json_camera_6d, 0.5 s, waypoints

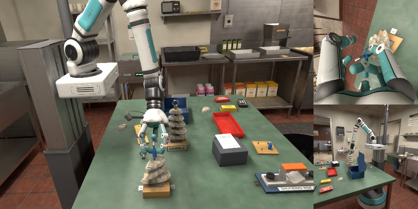R -9 164 750, 0 96 -27, 66 21 72, 39, tips 0 -49 146, 12 -6 143, -12 -17 93, -9 9 143, -47 -15 147. Base. Camera 633, -5 -91 -41
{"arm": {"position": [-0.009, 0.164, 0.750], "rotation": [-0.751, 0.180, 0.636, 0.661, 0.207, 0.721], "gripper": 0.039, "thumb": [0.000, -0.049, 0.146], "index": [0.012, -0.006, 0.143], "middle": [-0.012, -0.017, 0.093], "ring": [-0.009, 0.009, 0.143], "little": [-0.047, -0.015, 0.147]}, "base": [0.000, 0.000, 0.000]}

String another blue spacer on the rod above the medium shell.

{"arm": {"position": [-0.008, 0.177, 0.756], "rotation": [-0.751, 0.181, 0.636, 0.661, 0.206, 0.722], "gripper": 0.025, "thumb": [0.000, -0.049, 0.147], "index": [0.002, 0.001, 0.136], "middle": [-0.012, -0.016, 0.093], "ring": [0.000, 0.001, 0.136], "little": [-0.047, -0.016, 0.147]}, "base": [0.000, 0.000, 0.000]}
